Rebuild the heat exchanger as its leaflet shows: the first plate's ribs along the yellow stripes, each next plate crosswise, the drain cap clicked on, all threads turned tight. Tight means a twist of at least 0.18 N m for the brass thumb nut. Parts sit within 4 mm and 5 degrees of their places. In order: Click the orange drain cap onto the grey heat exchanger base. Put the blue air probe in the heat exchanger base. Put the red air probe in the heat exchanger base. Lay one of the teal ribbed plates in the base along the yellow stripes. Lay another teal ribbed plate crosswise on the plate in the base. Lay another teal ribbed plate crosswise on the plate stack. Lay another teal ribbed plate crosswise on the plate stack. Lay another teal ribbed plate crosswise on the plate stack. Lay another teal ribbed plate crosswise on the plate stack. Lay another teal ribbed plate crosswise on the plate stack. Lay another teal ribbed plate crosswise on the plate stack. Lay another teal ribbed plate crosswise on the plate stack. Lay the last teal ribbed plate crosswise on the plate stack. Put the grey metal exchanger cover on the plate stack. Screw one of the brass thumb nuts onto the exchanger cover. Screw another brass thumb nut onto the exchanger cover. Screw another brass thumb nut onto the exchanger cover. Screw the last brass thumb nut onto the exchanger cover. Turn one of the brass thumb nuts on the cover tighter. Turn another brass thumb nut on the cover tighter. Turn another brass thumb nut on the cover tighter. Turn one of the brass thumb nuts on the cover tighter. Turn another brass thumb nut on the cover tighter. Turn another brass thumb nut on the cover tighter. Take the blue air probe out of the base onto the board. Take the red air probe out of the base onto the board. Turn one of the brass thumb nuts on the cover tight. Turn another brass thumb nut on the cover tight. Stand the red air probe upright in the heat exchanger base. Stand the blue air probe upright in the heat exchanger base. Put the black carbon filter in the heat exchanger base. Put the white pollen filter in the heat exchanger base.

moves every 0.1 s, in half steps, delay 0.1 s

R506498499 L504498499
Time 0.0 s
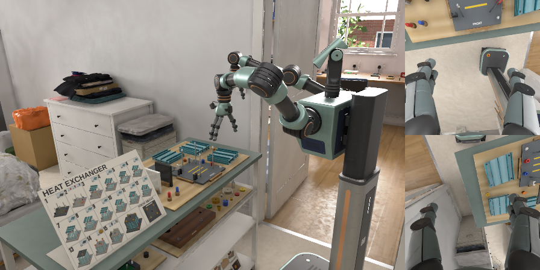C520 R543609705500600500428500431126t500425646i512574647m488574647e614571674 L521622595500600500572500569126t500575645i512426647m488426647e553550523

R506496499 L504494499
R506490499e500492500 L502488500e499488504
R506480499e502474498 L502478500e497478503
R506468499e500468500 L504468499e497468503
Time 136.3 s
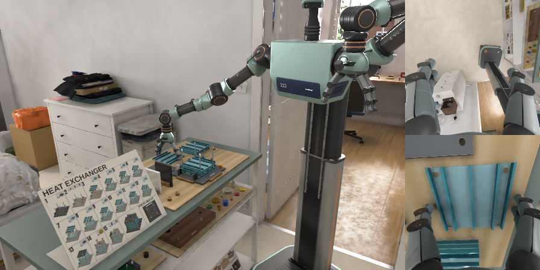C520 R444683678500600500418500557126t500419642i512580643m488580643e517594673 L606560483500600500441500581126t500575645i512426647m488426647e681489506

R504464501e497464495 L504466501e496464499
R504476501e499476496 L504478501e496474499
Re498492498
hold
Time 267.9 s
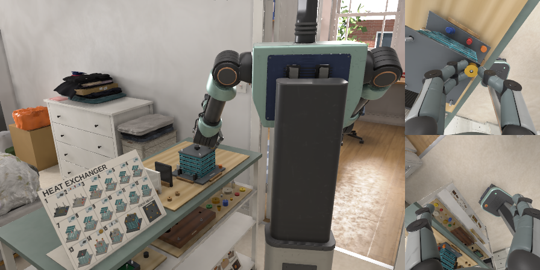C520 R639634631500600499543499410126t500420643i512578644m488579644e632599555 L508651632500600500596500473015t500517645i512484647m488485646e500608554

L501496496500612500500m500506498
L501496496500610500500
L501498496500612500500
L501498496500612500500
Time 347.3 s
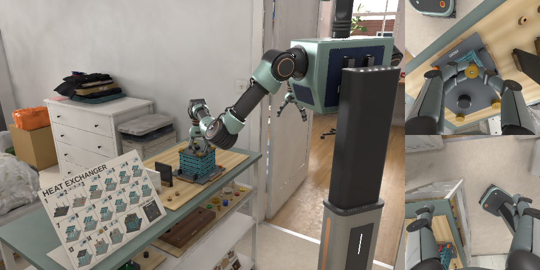C520 R622634690501600499579499439126t500420643i512578644m488579644e650599620 L491652609500600501406500467015t500517644i512486645m488484645e515601533

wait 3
Li500512495m500515495
Lt500490496i500506498m500507498
Lt500501500i500500501m500500501
Lt500502500i500499500m500499500
L502498498t500502500i500497500m500497500
Lt500503500i500496500m500496500
Lt500503500i500496500m500496500
Lm500496500
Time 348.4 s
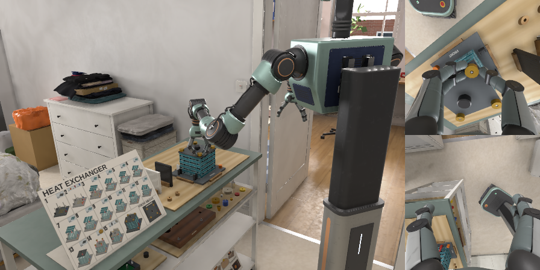C520 R622634690501600499579499439126t500420643i512578644m488579644e650599620 L491652609500600500405500467022t500521645i512482646m488481645e515601533

Lm500496500
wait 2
L502494498m500500501
L502488498500502500500m500501501
L502486498500476500500t500501500i500498500
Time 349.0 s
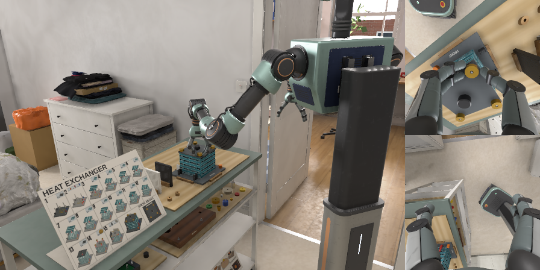C520 R622634690501600499579499439126t500420643i512578644m488579644e650599620 L491652609500600500405500467027t500523645i512480646m488477645e515601533

L503490497500434500500t500502500i500497500m500499500
L503496497500408500500
L503498497500400500500i500498501
L502498498500398500500
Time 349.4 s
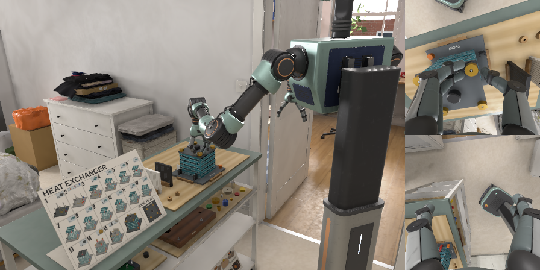C520 R622634690501600499579499439126t500420643i512578644m488579644e650599620 L491650609500600500426500432029t500524645i512478646m488477646e514601533

L504498499500396500500i500499501
L504498499500398500500
L505496497500398500500t500501501
L505496497500398500500
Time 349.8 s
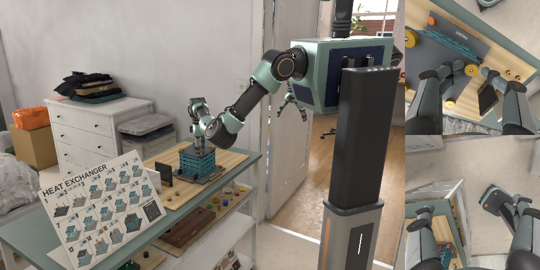C520 R622634690501600499579499439126t500420643i512578644m488579644e650599620 L491650609500600500493500400031t500524645i512476647m488477646e515601533

L504498499500398500500m500500501
L504500499500400500500
L504500499500398500500
L502504498500424500500
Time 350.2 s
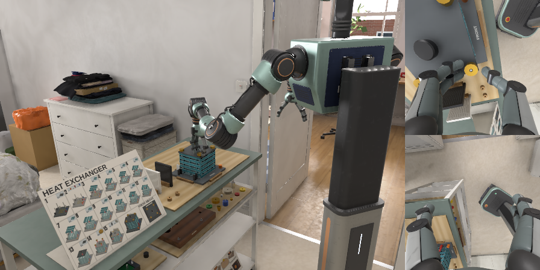C520 R622634690501600499579499439126t500420643i512578644m488579644e650599620 L492650609500600500564500423032t500525646i512476647m488476647e515601533

L502510498500466500500
L502508498
Lm500499500
Li500499500
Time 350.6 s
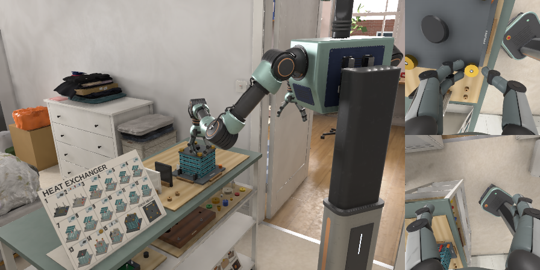C520 R622634690501600499579499439126t500420643i512578644m488579644e650599620 L492652609500600500586500450032t500525646i512477647m488477647e515601533

L504504499500500500500
hold
Lt500498499
Lt500490500i500508501m500508501
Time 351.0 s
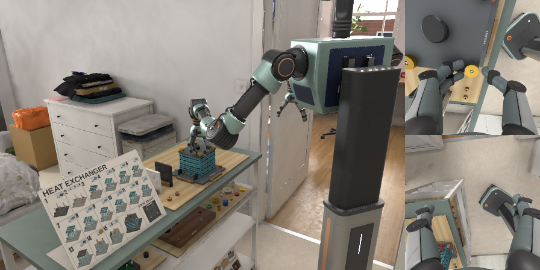C520 R622634690501600499579499439126t500420643i512578644m488579644e650599620 L492652609499600500587501450032t500525646i512477646m488477646e516602533

Lt500497499i500501500m500501500
Lt500490497i500508498m500508498
Lt500483492i500514495m500514495
Lt500478490i500518494m500518494
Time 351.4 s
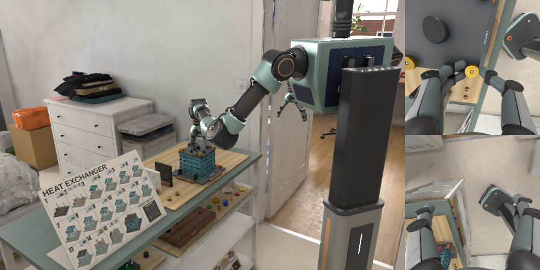C520 R622634690501600499579499439126t500420643i512578644m488579644e650599620 L492652609499600500587501450020t500518644i512482645m488482645e516602533

Li500514495
L503500497500528500500
L501500496500570500500t500480491
L501500496498596500500
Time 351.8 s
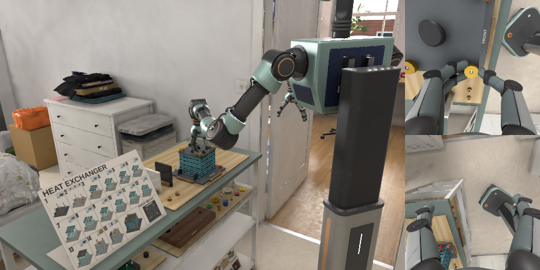C520 R622634690501600499579499439126t500420643i512578644m488579644e650599620 L492652609499600501578501438015t500517644i512485645m488484645e516602533

L501500496498602500500
L501500496498604500500
L501500496500604500500
L500502498500602500500
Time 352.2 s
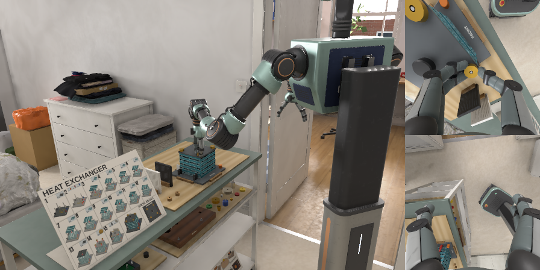C520 R622634690501600499579499439126t500420643i512578644m488579644e650599620 L492652609499600500515500401015t500516644i512485645m488484645e516601533

L500502498498604500500
L500500498498606500500
L500502498498604500500
L502502498500604500500
